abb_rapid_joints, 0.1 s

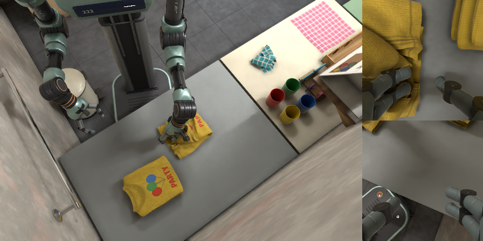R joints -19 5 124 25 -85 45, 382 -169 121, 31 36 -88, 77 -64 0, 59, tips 0 -39 145, 12 38 147, -12 38 147. L joints 4 -6 89 14 -82 116, 482 118 42, 18 -34 -92, 42 -82 38, 30, tips 0 24 146, 12 -23 146, -12 -23 146. Torso joints 818. Base. Camera 801 113 1197, -32 6 -94, 17 99 1
T_ROB_R: MoveAbsJ [-18.6,5.0,123.8,25.0,-85.2,44.6], vmax, fine, tool0;
T_ROB_R: g_MoveTo 59.3;
T_ROB_R: Set_thumb [0.0,-38.7,145.5];
T_ROB_R: Set_index [11.5,37.6,146.9];
T_ROB_R: Set_middle [-11.5,37.7,146.8];
T_ROB_L: MoveAbsJ [3.9,-6.5,89.2,13.6,-82.5,116.4], vmax, fine, tool0;
T_ROB_L: g_MoveTo 30.1;
T_ROB_L: Set_thumb [0.0,24.3,145.7];
T_ROB_L: Set_index [11.5,-22.7,146.2];
T_ROB_L: Set_middle [-11.5,-23.0,146.2];
Set_torso [818.4];
Set_base [0.0,0.0,0.0];

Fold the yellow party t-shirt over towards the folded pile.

T_ROB_R: g_MoveTo 59.8;
T_ROB_R: Set_thumb [0.0,-39.0,145.5];
T_ROB_R: Set_index [11.5,37.9,146.9];
T_ROB_R: Set_middle [-11.5,38.1,146.8];
T_ROB_L: MoveAbsJ [4.0,-6.8,91.5,13.5,-84.8,117.0], vmax, fine, tool0;
T_ROB_L: g_MoveTo 30.3;
T_ROB_L: Set_thumb [0.0,24.2,145.7];
T_ROB_L: Set_index [11.5,-22.6,146.3];
T_ROB_L: Set_middle [-11.5,-23.2,146.1];
Set_base [0.0,0.1,0.0];
